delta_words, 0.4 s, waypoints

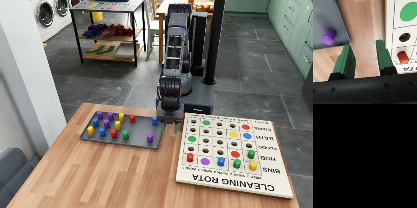R 45 636 714, 0 100 0, 98 0 -18, 38. Base. Camera 1665, -1 59 81, 100 1 0

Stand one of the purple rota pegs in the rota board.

R left 72 down 19 away 20 cw 1 tipleft 1 B500500500
